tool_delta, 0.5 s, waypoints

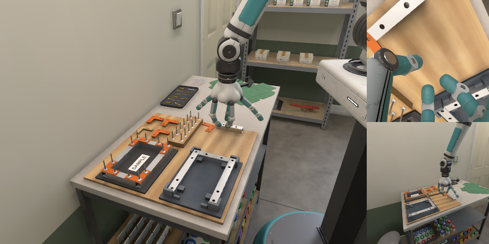R 132 467 815, 0 100 0, -41 1 -91, 32, tips 0 -24 147, 112 -37 129, 14 19 146, -14 20 147, -113 -37 129. Base. Camera 560, -1 50 87, 100 3 0

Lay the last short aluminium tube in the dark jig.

R496423524500500500501t500500500i500500500m500500500r500501499l500500500 B500500500
